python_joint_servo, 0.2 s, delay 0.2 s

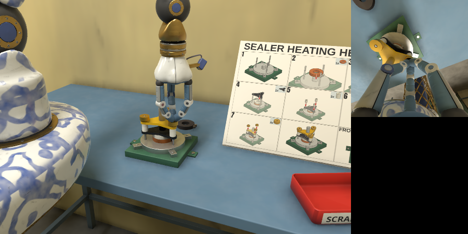R joints 8 27 -28 129 25 30 94, 353 -189 116, 0 0 -100, -86 -51 0, 0, tips 0 -6 147, 8 2 147, -4 5 147. Torso joints 584. Base. Camera -280 -458 404, 85 35 -39, 38 -92 0
arm.servo_j([0.140, 0.467, -0.493, 2.245, 0.440, 0.527, 1.634])
arm.gripper.move(0.000)
arm.move_thumb(0.000, -0.006, 0.147)
arm.move_index(0.008, 0.002, 0.147)
arm.move_middle(-0.004, 0.005, 0.147)
torso.move(0.584)
base.move(0.000, 0.000, 0.000)

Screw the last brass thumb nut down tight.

arm.servo_j([0.121, 0.468, -0.512, 2.252, 0.452, 0.521, 1.686])
arm.gripper.move(0.005)
arm.move_thumb(0.000, 0.009, 0.138)
arm.move_index(-0.012, -0.007, 0.134)
arm.move_middle(0.013, -0.008, 0.134)
